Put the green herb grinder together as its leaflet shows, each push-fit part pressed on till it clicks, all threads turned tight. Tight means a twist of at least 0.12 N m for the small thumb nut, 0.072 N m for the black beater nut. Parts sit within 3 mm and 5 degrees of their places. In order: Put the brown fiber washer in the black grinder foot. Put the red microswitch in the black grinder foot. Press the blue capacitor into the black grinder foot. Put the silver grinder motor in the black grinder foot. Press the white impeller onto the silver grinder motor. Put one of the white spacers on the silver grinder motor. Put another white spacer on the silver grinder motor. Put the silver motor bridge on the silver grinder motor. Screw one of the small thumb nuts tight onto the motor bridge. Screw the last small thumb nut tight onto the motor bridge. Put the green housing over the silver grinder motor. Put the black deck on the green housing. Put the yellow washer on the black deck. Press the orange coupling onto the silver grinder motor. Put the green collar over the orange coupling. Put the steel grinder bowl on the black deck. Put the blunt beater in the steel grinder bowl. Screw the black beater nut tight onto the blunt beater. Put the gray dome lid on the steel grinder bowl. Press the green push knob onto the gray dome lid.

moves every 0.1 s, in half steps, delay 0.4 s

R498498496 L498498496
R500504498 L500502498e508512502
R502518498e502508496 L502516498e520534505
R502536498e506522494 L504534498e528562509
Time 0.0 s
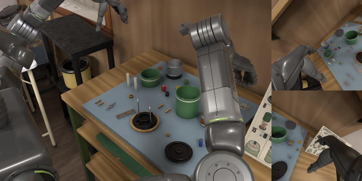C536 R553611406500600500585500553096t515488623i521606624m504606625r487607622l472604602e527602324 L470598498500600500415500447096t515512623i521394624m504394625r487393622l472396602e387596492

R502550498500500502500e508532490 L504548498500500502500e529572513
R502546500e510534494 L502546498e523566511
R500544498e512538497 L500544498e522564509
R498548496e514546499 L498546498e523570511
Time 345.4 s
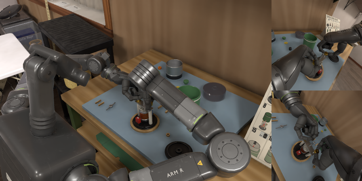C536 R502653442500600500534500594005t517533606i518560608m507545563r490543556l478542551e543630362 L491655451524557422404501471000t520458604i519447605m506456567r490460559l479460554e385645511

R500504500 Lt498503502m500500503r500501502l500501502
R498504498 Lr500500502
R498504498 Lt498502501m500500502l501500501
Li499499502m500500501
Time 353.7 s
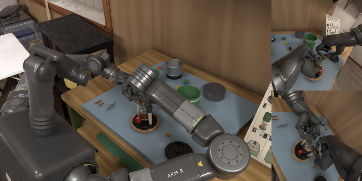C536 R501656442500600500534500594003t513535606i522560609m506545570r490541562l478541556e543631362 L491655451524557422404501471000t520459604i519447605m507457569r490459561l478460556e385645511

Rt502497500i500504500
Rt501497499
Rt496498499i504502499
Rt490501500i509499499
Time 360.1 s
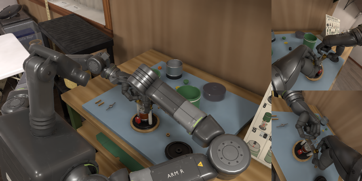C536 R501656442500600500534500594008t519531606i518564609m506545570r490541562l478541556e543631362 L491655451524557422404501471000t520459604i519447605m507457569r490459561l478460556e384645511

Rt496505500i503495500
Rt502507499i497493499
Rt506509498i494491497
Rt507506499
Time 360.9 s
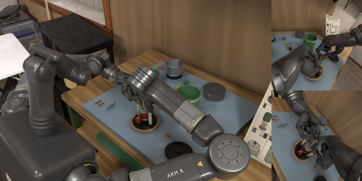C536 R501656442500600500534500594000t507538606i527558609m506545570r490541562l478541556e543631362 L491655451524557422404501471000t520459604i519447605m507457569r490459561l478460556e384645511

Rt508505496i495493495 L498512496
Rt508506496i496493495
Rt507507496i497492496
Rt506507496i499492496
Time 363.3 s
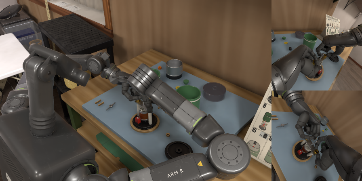C536 R501656442500600500534500594002t511535606i524560609m506545570r490541562l478541556e543631362 L491655451524557422404501471000t520459604i519447605m507457569r490459561l478460556e385645511

Rt502499500i500501500
Rt502497500i500504500
Rt500497500i500504499
Rt495498499i504502499
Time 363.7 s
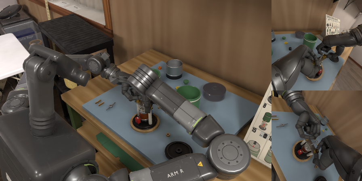C536 R501656442500600500534500594004t517534606i518561609m506545570r490541562l478541556e543631362 L491655451524557422404501471000t520459604i519447605m507457569r490459561l478460556e385645511

Rt490501500i509499500
Rt487503500i511496500
Rt491504500i507495500
Rt497505500i501494499
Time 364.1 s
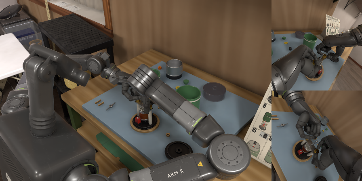C536 R501657442500600500534500594009t517531606i519565608m506545570r490541562l478541556e543631362 L491655451524557422404501471000t520459604i519447605m507457569r490459561l478460556e385645511

Rt504507499i497492498
Rt507509498i495491497
Rt507505498
Ri495494497
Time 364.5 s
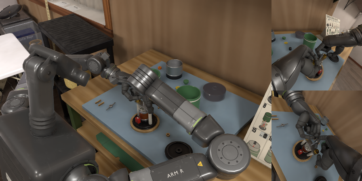C536 R501657442500600500534500594002t505535606i529559608m506545570r490541562l478541556e543631362 L491655451524557422404501471000t520459604i519447605m507457569r490459561l478460556e385645511

Rt507504497
Rt507505497i495494496
Rt508505497i495494496
Rt508506497i495494496
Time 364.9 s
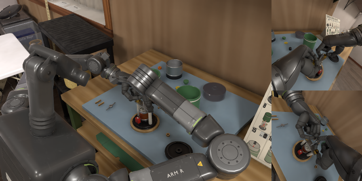C536 R501656442500600500534500594000t508537606i527558609m506545570r490541562l478541556e543631362 L491655451524557422404501471000t520459604i519447605m507457569r490459561l478460556e385645511

Rt508506496
Rt507507496i498493496
Ri499492496
Rt503499499i498500499
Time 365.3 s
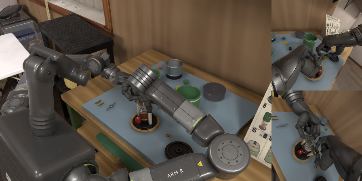C536 R501656442500600500534500594003t512535606i523560610m506545570r490541562l478541556e543631362 L491655451524557422404501471000t520459604i519447605m507457569r490459561l478460556e385645511

Rt502498499i498503499
Rt502497500i499504500
Rt498498500i502503500
Rt492500501i507500500
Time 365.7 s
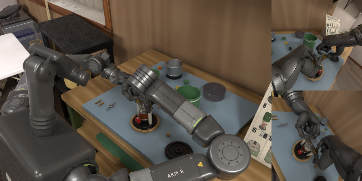C536 R501656442500600500534500594004t517533606i519561609m506545570r490541562l478541556e544631362 L491655451524557422404501471000t520459604i519447605m507457569r490459561l478460556e385645511

Rt488502500i511497499
Rt488503500i509495500
Rt494504500i504495500
Rt502507499i499493499
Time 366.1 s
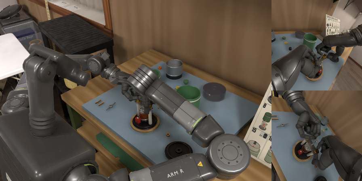C536 R501657442500600500534500594009t517531606i519565609m506545570r490541562l478541556e543631362 L491655451524557422404501471000t520459604i519447605m507457569r490459561l478460556e385645511

Rt506509498i495491497
Rt507507498
Ri495494497
Rt507504498
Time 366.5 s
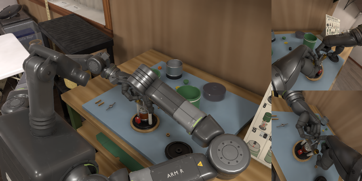C536 R501657442500600500534500594002t505534606i529559609m506545570r490541562l478541556e543631362 L491655451524557422404501471000t520459604i519447605m507457569r490459561l478460556e385645511

Rt507504497i495494496
Rt508505497
Rt508505496i495493495
Rt508506496
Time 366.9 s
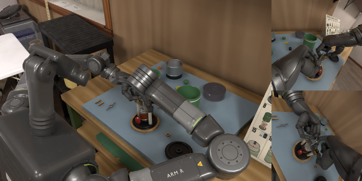C536 R501656442500600500534500594000t508537607i526559610m506545570r490541562l478541556e543631362 L491655451524557422404501471000t520459604i519447605m507457569r490459561l478460556e385645511

Rt507507496i496493495
Rt506507497i498492496
Rt503499500i498500499
Rt502498500i500502500
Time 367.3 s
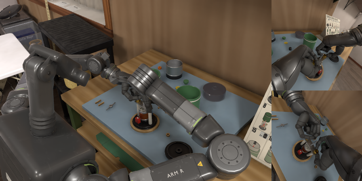C536 R501656442500600500534500594003t514534606i521561610m506545570r490541562l478541556e543631362 L491655451524557422404501471000t520459604i519447605m507457569r490459561l478460556e385645511

Rt502497499i500504499
Rt499498499
Rt494499500i505501500
Rt489501500i510498500
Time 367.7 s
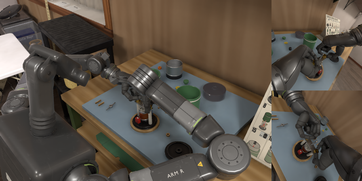C536 R501656442500600500534500594006t518533606i518562609m506545570r490541562l478541556e544631362 L491655451524557422404501471000t520459604i519447605m507457569r490459561l478460556e385645511

Rt488503501i511496500
Rt492504500i506495499
Rt498506500i500494499
Rt504508498i496492498
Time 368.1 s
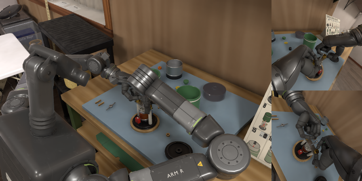C536 R501657442500600500534500594008t513531606i523564609m506545570r490541562l478541556e543631362 L491655451524557422404501471000t520459604i519447605m507457569r490459561l478460556e385645511

Rt507509497i495491497
Rt507505499i496493498
Ri495494497
Rt507504497
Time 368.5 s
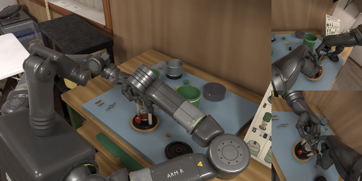C536 R501657442500600500534500594000t507537606i528558608m506545570r490541562l478541556e543631362 L491655451524557422404501471000t520459604i519447605m507457569r490459561l478460556e385645511

Rt508504497i495494496
Rt508505496i495494495
Rt508506496
Rt508507496i496493496
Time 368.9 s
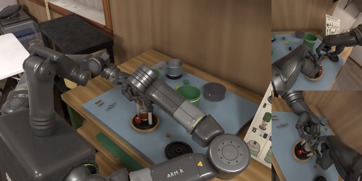C536 R501656442500600500534500594000t509536607i526558609m506545570r490541562l478541556e543631362 L491655451524557422404501471000t520459604i519447605m507457569r490459561l478460556e385645511

Rt507507496
R498500498t506507496
Rt502499500i499501500
Rt502497500i499504500
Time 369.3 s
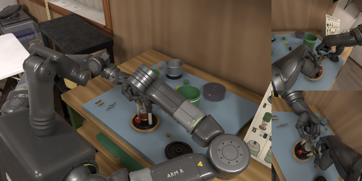C536 R501656442500600500534500594004t515534607i521561609m506545570r490541562l478541556e543631362 L491655451524557422404501471000t520459604i519447605m507457569r490459561l478460556e385645511

Rt501497500
Rt497498499i503502499
Rt491500500i508499500
Rt487502500i511497500
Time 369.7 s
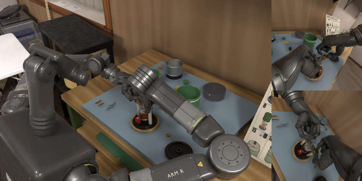C536 R501656442500600500534500594005t518533606i518562609m506545570r490541562l478541556e544631362 L491655451524557422404501471000t520459604i519447605m507457569r490459561l478460556e385645511

Rt489504500i508496500
Rt496505500i503494499
Rt503507499i498492498
Rt506509498i494491497
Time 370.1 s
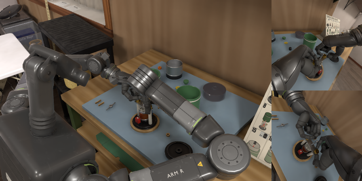C536 R501657442500600500534500594008t510531606i526563609m506545570r490541562l478541556e543631362 L491655451524557422404501471000t520459604i519447605m507457569r490459561l478460556e385645511

Rt506506498
Rt506505498
Rt507504498
Rt507505497i496494496
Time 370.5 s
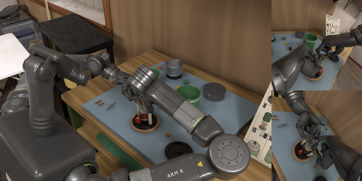C536 R501657442500600500534500594000t507537606i528557608m506545570r490541562l478541556e543631362 L491655451524557422404501471000t520459604i519447605m507457569r490459561l478460556e385645511

Rt508505497i495494496
Rt508505497i495494496
Rt508506496i495493495
Rt507507496
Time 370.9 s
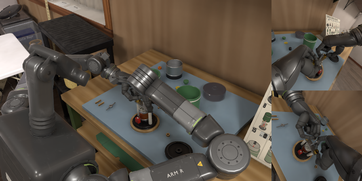C536 R501656442500600500534500594001t510536606i526559609m506545570r490541562l478541556e543631362 L491655451524557422404501471000t520459604i519447605m507457569r490459561l478460556e385645511

Ri498492496
Rt503499500i499500500
Rt502498500i499503500
Rt502497500i500504500
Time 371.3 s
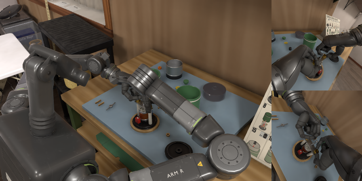C536 R501656442500600500534500594003t515534606i520561609m506545570r490541562l478541556e543631362 L491655451524557422404501471000t520459604i519447605m507457569r490459561l478460556e385645511

Rt499498499i501503499
Rt493499499i506500499
Rt488501500i510497499
Rt488503501i510495500
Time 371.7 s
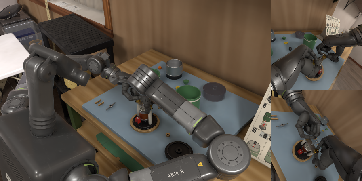C536 R501657442500600500534500594007t518532606i517563609m506545570r490541562l478541556e544631362 L491655451524557422404501471000t520459604i519447605m507457569r490459561l478460556e385645511

Rt493504500i505495500
Rt500507499i500494499
Rt506509498i496492497
Rt507509498i495491497
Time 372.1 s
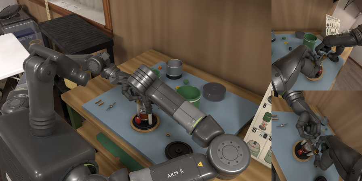C536 R501657442500600500534500594006t507532606i528562608m506545570r490541562l478541556e543631362 L491655451524557422404501471000t520459604i519447605m507457569r490459561l478460556e385645511

Rt506505499i495493497
Rt507504498
Ri494494496
Rt508504497
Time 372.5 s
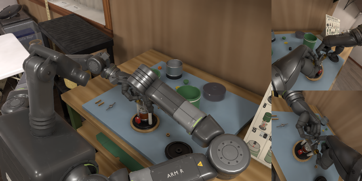C536 R501657442500600500534500594000t507538606i528558608m506545570r490541562l478541556e543631362 L491655451524557422404501471000t520459604i519447605m507457569r490459561l478460556e385645511

Rt508505496i495493495
Rt508506496i496493495
Rt507507496i496493495
Rt506507496i498492496
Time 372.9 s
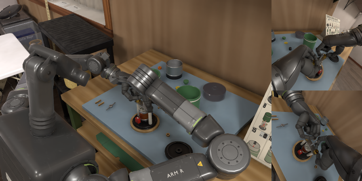C536 R501656442500600500534500594001t510536607i525559610m506545570r490541562l478541556e543631362 L491655451524557422404501471000t520459604i519447605m507457569r490459561l478460556e385645511

Rt505507497
Rt502498500i500501500
Rt502497500i500504500
Rt500497500
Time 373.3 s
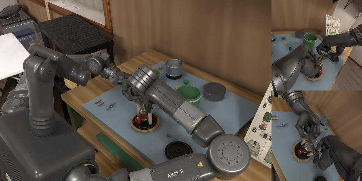C536 R501656442500600500534500594004t516534606i518561609m506545570r490541562l478541556e544631362 L491655451524557422404501471000t520459604i519447605m507457569r490459561l478460556e385645511

Rt495499500i503502499
Rt490500500i509499499
Rt487502500i511496500
Rt491504500i508495500
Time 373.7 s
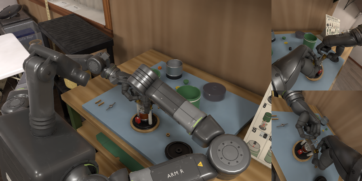C536 R501657442500600500534500594008t519531606i518564609m506545570r490541562l478541556e543631362 L491655451524557422404501471000t520459604i519447605m507457569r490459561l478460556e385645511

Rt497506500i501494500
Rt504508499i497492498
Rt507509498i495491497
Rt506505498i495493497
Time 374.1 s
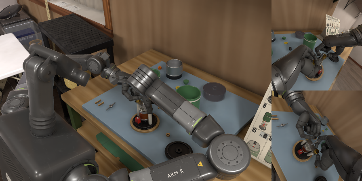C536 R501657442500600500534500594005t506533606i529561609m506545570r490541562l478541556e543631362 L491655451524557422404501471000t520459604i519447605m507457569r490459561l478460556e385645511

Rt506504498
Rt507504497i495494496
Rt508504497i495494496
Rt508505497i495494496
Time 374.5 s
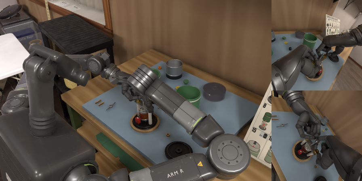C536 R501656442500600500534500594000t507538606i528557609m506545570r490541562l478541556e543631362 L491655451524557422404501471000t520459604i519447605m507457569r490459561l478460556e385645511

Rt508506496i495494495
Rt508507496i496493495
Rt507507496i497492496
Rt506507496
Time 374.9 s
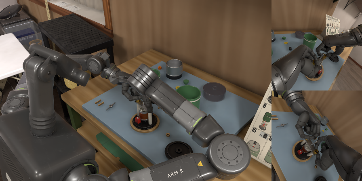C536 R501656442500600500534500594002t510535607i525559610m506545570r490541562l478541556e543631362 L491655451524557422404501471000t520459604i519447605m507457569r490459561l478460556e385645511

Rt502499500i499500500
Rt502498500i500503500
Rt501497500i500504499
Rt498498500i502503499
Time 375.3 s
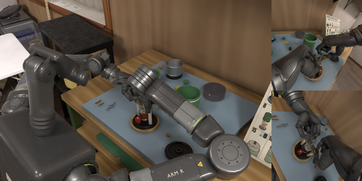C536 R501657442500600500534500594004t517534606i518561609m506545570r490541562l478541556e544631362 L491655451524557422404501471000t520459604i519447605m507457569r490459561l478460556e385645511

Rt492499500i507500500
Rt488501500i511497500
Rt488503500i509495500
Rt494505500i504495500
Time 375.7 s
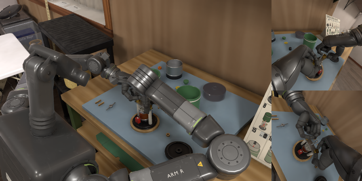C536 R501657442500600500534500594009t518531606i518565608m506545570r490541562l478541556e543631362 L491655451524557422404501471000t520459604i519447605m507457569r490459561l478460556e385645511

Rt501507499i498493498
Rt506509498i495491497
Rt507506498i495492497
R500500498
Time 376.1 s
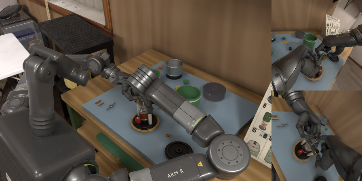C536 R501657442500600500534500594004t505534606i529560609m506545570r490541562l478541556e543631362 L491655451524557422404501471000t520459604i519447605m507457569r490459561l478460556e385645511

Rt507504498
Ri495494496
Rt508505497i494494496
Rt508505497i494494496
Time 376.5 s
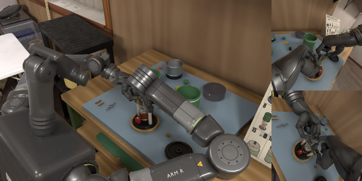C536 R501656442500600500534500594000t507537606i528557609m506545570r490541562l478541556e543631362 L491655451524557422404501471000t520459604i519447605m507457569r490459561l478460556e385645511

Rt509506496
Rt508507496i497493496
Rt507507496
Rt503499499i498500499
